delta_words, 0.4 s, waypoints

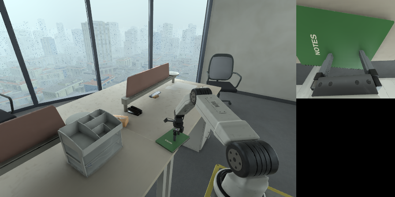R 203 704 865, 0 100 0, 50 0 87, 68. Camera 729, 0 43 91, 100 0 0

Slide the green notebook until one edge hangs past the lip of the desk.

R right 12 down 10 near 24 ccw 11 tipright 1
